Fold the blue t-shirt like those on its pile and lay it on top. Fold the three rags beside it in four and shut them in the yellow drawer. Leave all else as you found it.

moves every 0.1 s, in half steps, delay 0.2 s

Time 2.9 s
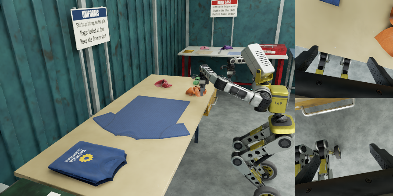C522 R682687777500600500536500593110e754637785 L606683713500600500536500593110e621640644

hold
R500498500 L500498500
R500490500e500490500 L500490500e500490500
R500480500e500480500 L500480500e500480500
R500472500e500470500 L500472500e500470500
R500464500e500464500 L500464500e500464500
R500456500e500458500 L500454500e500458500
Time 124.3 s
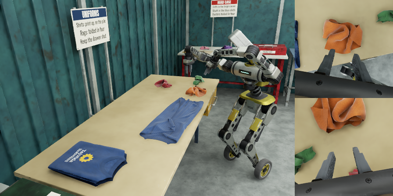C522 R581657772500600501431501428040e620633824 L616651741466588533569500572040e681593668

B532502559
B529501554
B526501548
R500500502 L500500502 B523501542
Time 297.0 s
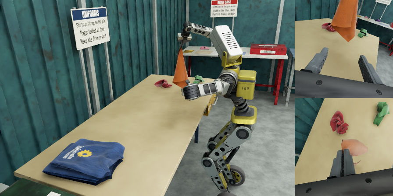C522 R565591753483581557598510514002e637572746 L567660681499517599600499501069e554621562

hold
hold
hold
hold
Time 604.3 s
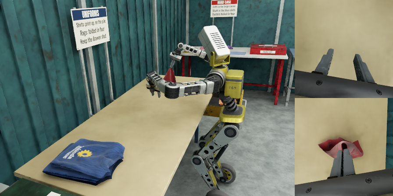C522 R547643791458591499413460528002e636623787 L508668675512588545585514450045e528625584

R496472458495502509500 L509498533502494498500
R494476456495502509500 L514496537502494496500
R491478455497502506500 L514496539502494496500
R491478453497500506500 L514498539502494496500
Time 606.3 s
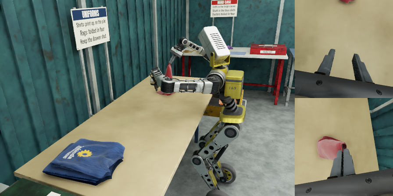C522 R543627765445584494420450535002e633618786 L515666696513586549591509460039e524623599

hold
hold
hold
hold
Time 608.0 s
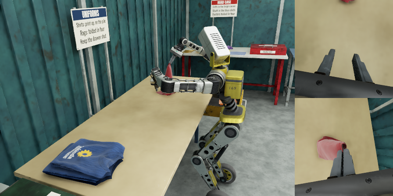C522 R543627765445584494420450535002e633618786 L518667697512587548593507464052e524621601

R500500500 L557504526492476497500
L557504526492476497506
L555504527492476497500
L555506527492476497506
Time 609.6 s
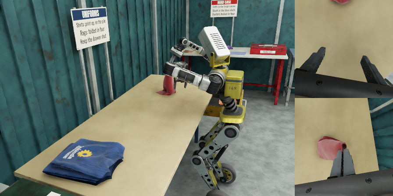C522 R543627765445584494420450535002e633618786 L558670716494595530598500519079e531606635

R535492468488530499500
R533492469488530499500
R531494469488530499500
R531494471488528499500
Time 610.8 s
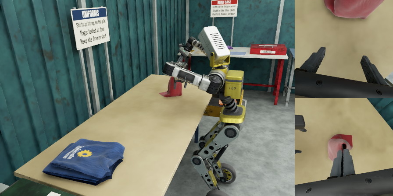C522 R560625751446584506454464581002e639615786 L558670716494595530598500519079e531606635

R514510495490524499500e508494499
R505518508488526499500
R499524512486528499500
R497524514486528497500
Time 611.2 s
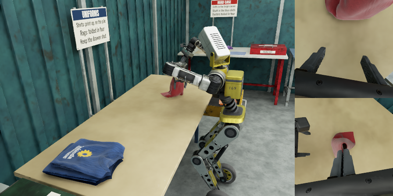C522 R564627749448585509469472591002e640615786 L558670716494595530598500519079e531606635

R492520523490526497500
R485518532492522499500
R481518536492520499500
R481518536492520499500
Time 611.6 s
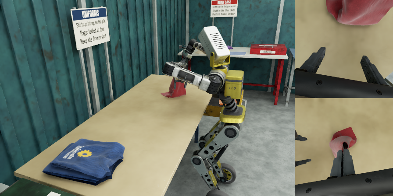C522 R563632753451587511488480597002e641617787 L558670716494595530598500519079e531606635

R483516536492522499500
R483518536492522499500
R483518536492520499500
R483516534492520499500
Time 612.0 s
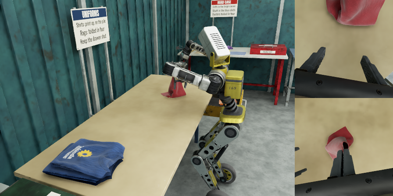C522 R559635761454588513503487599002e640618787 L558670716494595530598500519079e531606635

R483516534492520497500
R481518534492520497500
R483522532494520499500
R487526529496518500500
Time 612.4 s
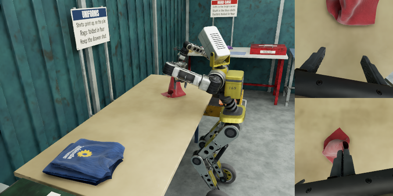C522 R555639768458590514518493598002e639620787 L558670716494595530598500519079e531606635

R489528529496518500500
R489530529494518499500
R487528529494516499500
R487528527496516498500
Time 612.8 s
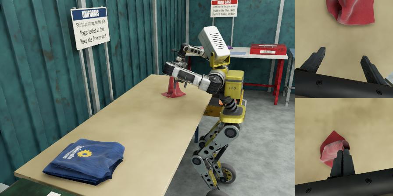C522 R553645775460590516531497595002e638622787 L558670716494595530598500519079e531606635

R487528527496516500500e498502500
R487528527496518500500
R489528529496518498500
R487530527496516498500
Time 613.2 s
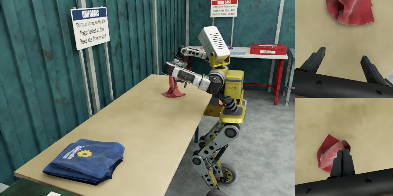C522 R550651781463591517542500591002e637623787 L558670716494595530598500519079e531606635

R487528527494516499500
R489528529494518499500
R489534527496518498500
R490538523496520498500
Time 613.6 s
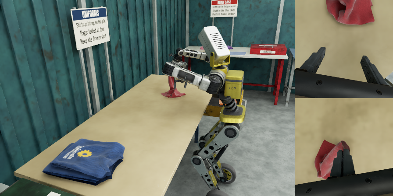C522 R547657787467593518554503584002e634625787 L558670716494595530598500519079e530606635

R492540523494520497500
R490540523494520497500
R490540523494522497500
R492540523494522497500
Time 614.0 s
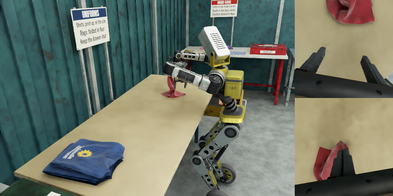C522 R545666792471594518565505576002e631627787 L558670716494595530598500519079e531606635

R492540523494520497500
R492536519494518497500
R495522513496512498500
R498508504
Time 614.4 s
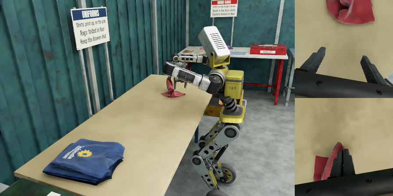C522 R543674797477596518576507564002e627630786 L558670716494595530598500519079e531606635

R500500500
hold
hold
L510512521500504500497
L520522542500508502493
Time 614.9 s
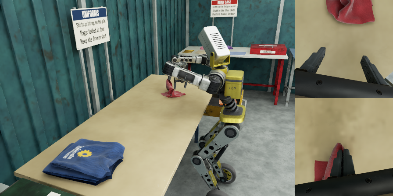C522 R543676798477596517578507562002e627630786 L558670716494595530598500519079e531606635

L523528552500510502500e519512554
Re502494500 L523526550500510502497
L523526550500510502500
L523526550500510504497
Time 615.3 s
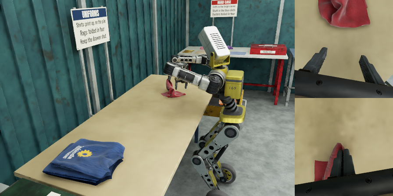C522 R543676798477596517578507562002e627630786 L562674725495595531599501514069e534608646

L523526552500510504500
L523526550500510502496
L523526550500510502500
L523526550500510502497
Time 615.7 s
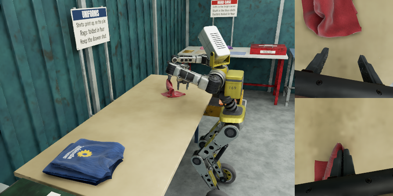C522 R543676798477596517578507562002e627629786 L567680736495595531600503506062e539613657

L523526550500510502500
L523526550500508502496
L520522544502508502500
L520518540502508504500e529530529
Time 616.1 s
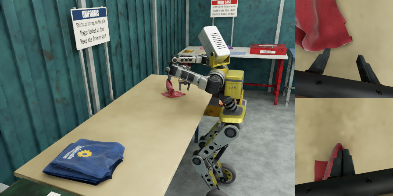C522 R543676798477596517578507562002e627629786 L572686746496595530600505499055e547620666

L513516533500506502500e518562520
L508510517e505560508
hold
hold
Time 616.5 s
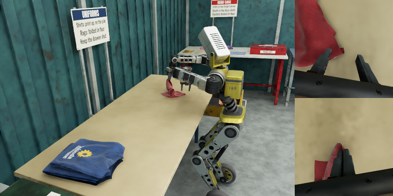C522 R543676798477596517578507562002e627629786 L576690754496595531600506494055e551630671

hold
L500512500500508502493
L500524500500518502486
L498530500498522500500
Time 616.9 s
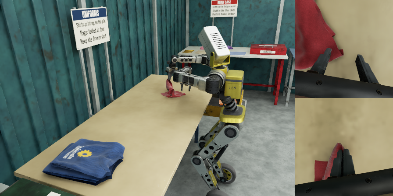C522 R543676798477596517578507562002e627629786 L576690754496595531600506493055e551631671

L498528498498520500500
L500516498498512502500
L500504500
L500500502500500500500
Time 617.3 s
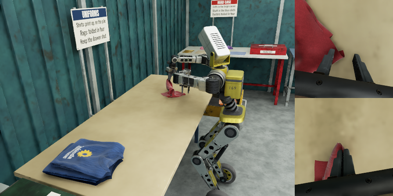C522 R543676798477596517578507562002e627629786 L576696754500595530597507479041e550634670

L500500500
hold
L499508494498500500500
L499514490496500498500
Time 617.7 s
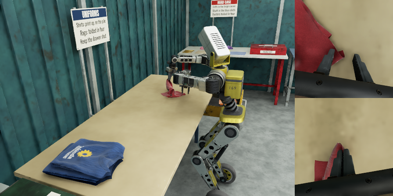C522 R543676798477596517578507562002e627629786 L576696754500595530597507478041e550634670

L499512492
hold
hold
hold
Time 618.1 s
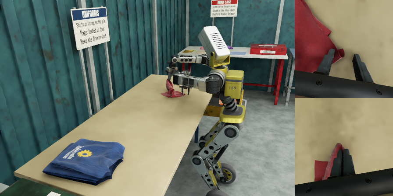C522 R543676798477596517578507562002e627629786 L575698753500596528597506478041e550636670

hold
L500502502
L500504502
L500506502
L500506502
L500506502
L500506502
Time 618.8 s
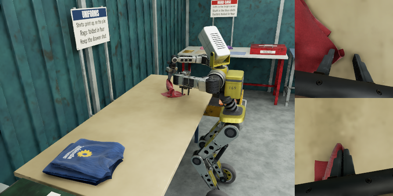C522 R543676798477596517578507562002e627629786 L575699753500596528597506478041e551636670

L500508502
L500508502
hold
hold
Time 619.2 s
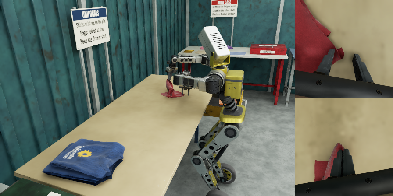C522 R543676798477596517578507562002e627629786 L575700753501596529597506478041e551637671

hold
L500506502500500502497
L498506502
L496506502500500500497
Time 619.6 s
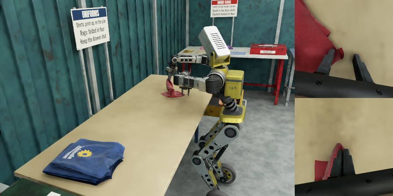C522 R543676798477596517578507562002e627629786 L576700753501596528597506478038e551637671

L494508503
L492506503500498502496
hold
L494506501500500500497
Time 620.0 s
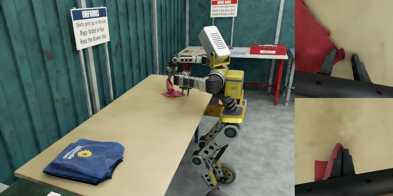C522 R543676798477596517578507562002e627629786 L575700754500596528597506478032e551637671

L492508503
L492506501500500500497
L494506501
L494508501500500500496
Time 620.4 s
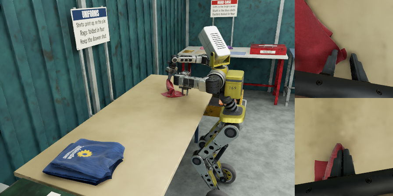C522 R543676798477596517578507562002e627629786 L574700754500596528597506478025e551637671

L494508501
L494508501500498500497
L494508501
L494508501500500500497
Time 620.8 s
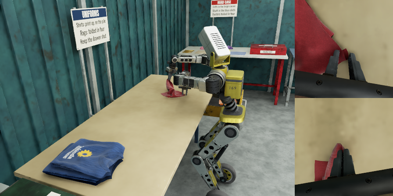C522 R543676798477596517578507562002e627629786 L573700754500596529597507478018e551637670

L492508501
L494508501498500498496
L494508499
L494508499500500500497
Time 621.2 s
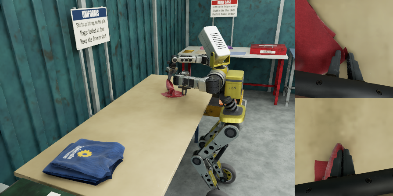C522 R543676798477596517578507562002e627629786 L573700754500596529597506478011e551637670

hold
L494508501498500500495
L492508501
L494508501
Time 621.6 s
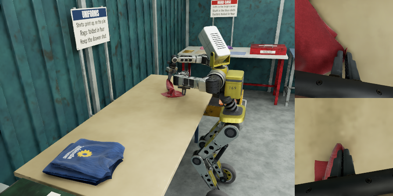C522 R543676798477596517578507562002e627629786 L572700755500596529597507478002e551637670

L494508499
hold
hold
hold
